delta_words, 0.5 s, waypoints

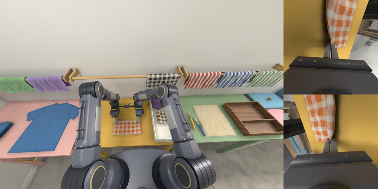R -25 780 368, 2 83 -56, -4 56 83, 3. L -216 780 359, 3 83 -56, 3 -56 -83, 3. Base. Head -3 49. Camera 803, 0 75 66, 100 0 0

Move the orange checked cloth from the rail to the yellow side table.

R right 0 tipaway 0 open 13 L right 0 open 13 E499500
